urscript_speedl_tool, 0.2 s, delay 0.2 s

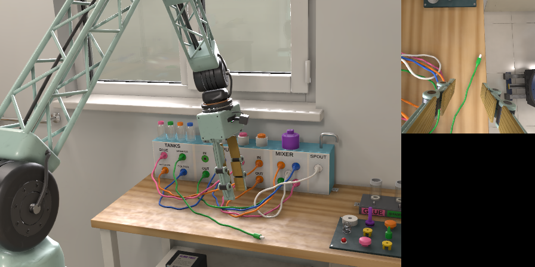R 62 625 1478, 15 99 -8, -53 1 -85, 60. Camera 761, -2 29 96, 100 6 0

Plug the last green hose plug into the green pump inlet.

speedl(in_tool([0.055, 0.016, 0.093, -0.03, 0.01, 0.31]), a=5)
rq_move(168)
